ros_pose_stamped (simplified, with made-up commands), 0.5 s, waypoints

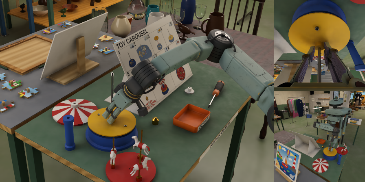R 721 287 90, 53 4 -85, -8 100 0, 27. Base. Camera -20 1034 835, 55 -65 -52, -74 -67 4
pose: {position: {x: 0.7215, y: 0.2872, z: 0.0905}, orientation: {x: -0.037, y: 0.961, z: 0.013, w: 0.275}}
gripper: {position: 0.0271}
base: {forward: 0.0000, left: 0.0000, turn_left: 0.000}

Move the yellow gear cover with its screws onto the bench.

pose: {position: {x: 0.7210, y: 0.2866, z: 0.2866}, orientation: {x: -0.037, y: 0.960, z: 0.013, w: 0.276}}
gripper: {position: 0.0184}
